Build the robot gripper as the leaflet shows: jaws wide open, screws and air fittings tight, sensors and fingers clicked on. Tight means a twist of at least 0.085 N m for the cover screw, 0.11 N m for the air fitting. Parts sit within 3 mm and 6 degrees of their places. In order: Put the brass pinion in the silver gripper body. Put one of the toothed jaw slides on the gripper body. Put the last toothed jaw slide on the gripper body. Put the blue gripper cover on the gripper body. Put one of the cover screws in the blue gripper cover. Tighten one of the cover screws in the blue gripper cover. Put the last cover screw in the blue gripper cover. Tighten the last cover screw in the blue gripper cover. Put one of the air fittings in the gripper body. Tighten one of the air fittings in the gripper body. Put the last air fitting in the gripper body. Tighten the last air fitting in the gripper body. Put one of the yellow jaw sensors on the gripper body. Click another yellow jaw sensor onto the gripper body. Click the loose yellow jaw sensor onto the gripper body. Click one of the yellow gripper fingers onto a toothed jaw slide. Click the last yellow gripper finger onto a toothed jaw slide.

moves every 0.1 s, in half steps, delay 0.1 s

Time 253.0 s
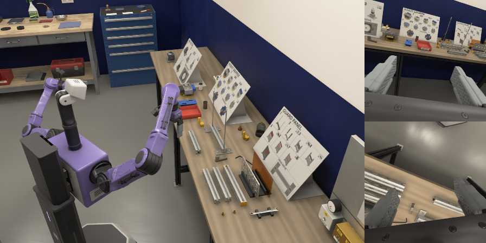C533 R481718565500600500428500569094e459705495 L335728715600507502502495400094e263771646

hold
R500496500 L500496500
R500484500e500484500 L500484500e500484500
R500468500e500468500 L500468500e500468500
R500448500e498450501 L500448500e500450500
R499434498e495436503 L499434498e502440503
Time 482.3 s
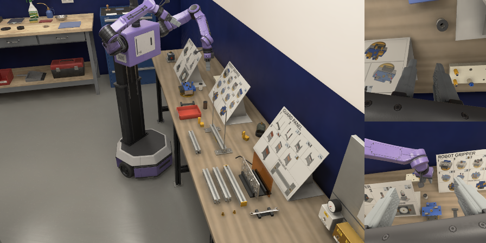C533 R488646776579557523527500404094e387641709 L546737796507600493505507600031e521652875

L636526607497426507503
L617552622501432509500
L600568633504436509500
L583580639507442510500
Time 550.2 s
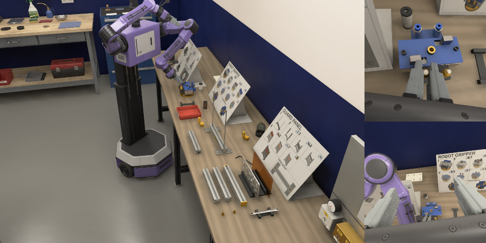C533 R488646776579557523527500404094e387641709 L492761790568573496493500400012e511665821

L500510500
L500512500
L500512500
L500512500
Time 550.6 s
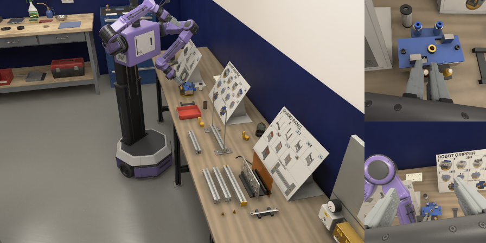C533 R488646776579557523527500404094e387641709 L492763790568573496493500400012e511666820

L500512500
L500514500
L500512500
hold
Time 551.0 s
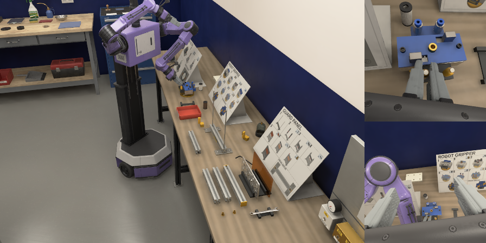C533 R488646776579557523527500404094e387641709 L492765790568573496493501400012e511668819

L500504500
hold
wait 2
L500510500
L500518500
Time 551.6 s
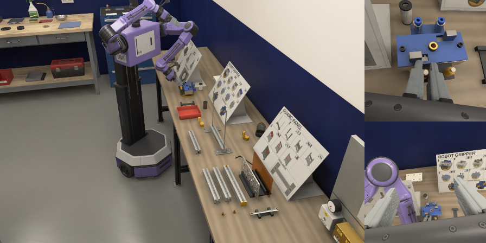C533 R488646776579557523527500404094e387641709 L492766790568573496493500400012e511669819

L500522500
L500522500
L500524500
hold
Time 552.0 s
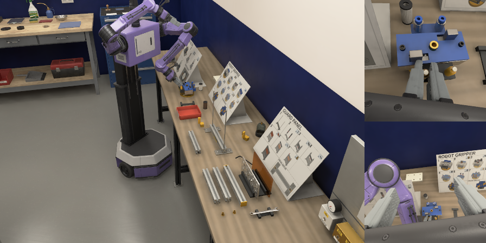C533 R488645776579557523527500404094e387641709 L492767790569572495493500400012e510670818

hold
L500520500
L500508500
L500496500
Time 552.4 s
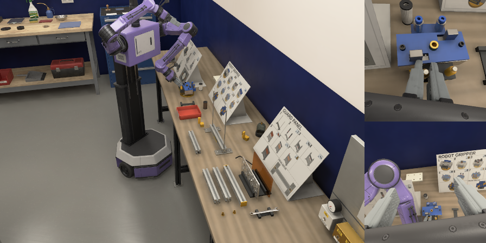C533 R488646776579557523527500404094e388641709 L492767790570572496494500400012e510670817

L500492500e503488508
hold
hold
hold
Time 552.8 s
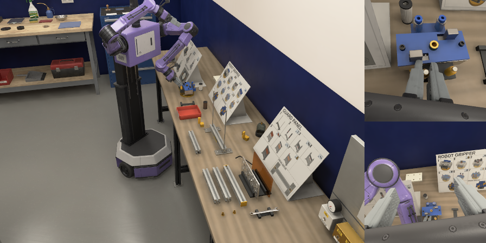C533 R488646776579557523527500404094e387642709 L492767790568573495493500400012e510669818

hold
hold
L499494498500500500514
hold
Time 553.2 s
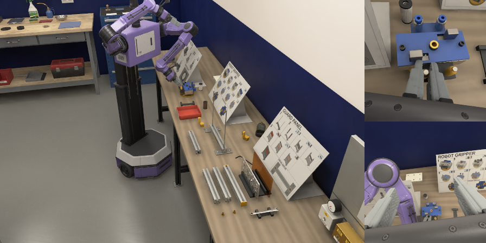C533 R488645776579557523527500404094e387641709 L492767790568573495493500400012e510669818

L499486503
L501478502
L501460502
L502448499
